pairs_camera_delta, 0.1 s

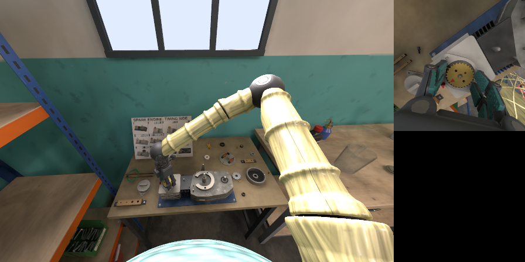R -161 275 722, 1 79 61, 69 44 -58, 63. Camera 1576, 0 -79 -61

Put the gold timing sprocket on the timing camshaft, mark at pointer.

position x=+0 y=-6 z=-5 rotation rx=+0.0 ry=+0.0 rz=+0.1 grip=+7
